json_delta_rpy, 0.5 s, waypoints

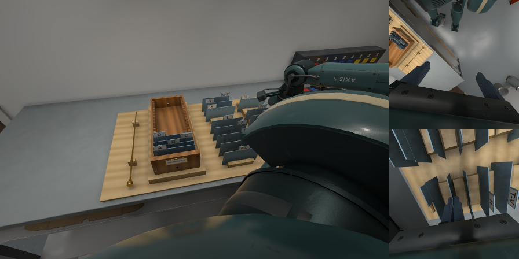R 179 -578 79, 0 0 -100, 82 -58 0, 1. L 310 167 513, 0 0 -100, 0 100 0, 110. Base. Head -46 44. Camera 86 -59 497, 49 -52 -70, -72 -69 0

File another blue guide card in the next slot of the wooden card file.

{"right": {"position": {"x": -0.1, "y": -0.1, "z": 36.9}, "rotation": {"roll": 0.1, "pitch": 0.1, "yaw": 0.0}, "grip": 0.00}, "left": {"position": {"x": 0.1, "y": -0.1, "z": -0.1}}, "base": {"forward": -0.1, "left": 0.1, "turn_left": 0.0}}
